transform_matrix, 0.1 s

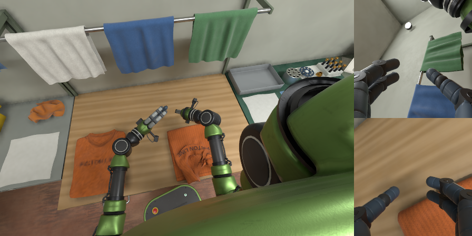R 495 -267 941, 54 -9 -84, -55 -79 -27, 40, tips 0 -29 145, 12 28 147, -12 28 147. L 448 -130 1137, 9 -84 53, 58 -39 -71, 40, tips 0 29 146, 12 -28 147, -12 -28 147. Base. Head -25 60. Camera 92 -29 1704, 45 -21 -87, -42 -91 0
right matrix: 0.639 -0.549 0.539 0.495 -0.603 -0.792 -0.092 -0.267 0.477 -0.266 -0.837 0.941; gripper: 0.040; thumb: 0.000 -0.029 0.145; index: 0.012 0.028 0.147; middle: -0.012 0.028 0.147
left matrix: -0.810 0.580 0.088 0.448 -0.372 -0.391 -0.842 -0.130 -0.454 -0.715 0.532 1.137; gripper: 0.040; thumb: 0.000 0.029 0.146; index: 0.012 -0.028 0.147; middle: -0.012 -0.028 0.147
base: 0.000 0.000 0.000
head: -0.437 1.047

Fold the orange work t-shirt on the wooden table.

right matrix: 0.627 -0.655 0.421 0.488 -0.683 -0.722 -0.108 -0.285 0.375 -0.220 -0.901 0.927; middle: -0.012 0.027 0.146
left matrix: -0.770 0.638 0.000 0.451 -0.262 -0.316 -0.912 -0.150 -0.582 -0.702 0.411 1.116; gripper: 0.039
head: -0.434 1.047
